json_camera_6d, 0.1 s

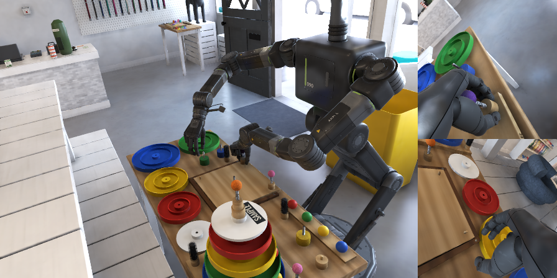R -42 48 1412, 10 88 47, -47 46 -75, 39, tips 15 20 124, 24 74 126, 6 74 125, -10 40 66, -22 39 60. L 160 98 1482, 11 87 48, 40 40 -82, 20, tips 19 -28 124, 22 -62 125, 6 -64 124, -10 -43 56, -22 -42 51. Base. Camera 845, -10 -87 -48
{"right": {"position": [-0.042, 0.048, 1.412], "rotation": [0.877, 0.143, -0.459, -0.470, 0.462, -0.752], "gripper": 0.039, "thumb": [0.015, 0.020, 0.124], "index": [0.024, 0.074, 0.126], "middle": [0.006, 0.074, 0.125], "ring": [-0.010, 0.040, 0.066], "little": [-0.022, 0.039, 0.060]}, "left": {"position": [0.160, 0.098, 1.482], "rotation": [0.909, -0.280, 0.308, 0.403, 0.403, -0.822], "gripper": 0.020, "thumb": [0.019, -0.028, 0.124], "index": [0.022, -0.062, 0.125], "middle": [0.006, -0.064, 0.124], "ring": [-0.010, -0.043, 0.056], "little": [-0.022, -0.042, 0.051]}, "base": [0.000, 0.000, 0.000]}

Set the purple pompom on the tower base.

{"right": {"position": [-0.042, 0.048, 1.411], "rotation": [0.877, 0.143, -0.459, -0.469, 0.462, -0.752], "gripper": 0.039, "thumb": [0.015, 0.020, 0.125], "index": [0.024, 0.074, 0.126], "middle": [0.006, 0.074, 0.125], "ring": [-0.010, 0.041, 0.066], "little": [-0.021, 0.039, 0.060]}, "left": {"position": [0.159, 0.094, 1.478], "rotation": [0.909, -0.281, 0.309, 0.404, 0.401, -0.823], "gripper": 0.021, "thumb": [0.019, -0.027, 0.124], "index": [0.022, -0.063, 0.125], "middle": [0.006, -0.065, 0.124], "ring": [-0.010, -0.044, 0.055], "little": [-0.022, -0.042, 0.051]}, "base": [0.000, 0.000, 0.000]}
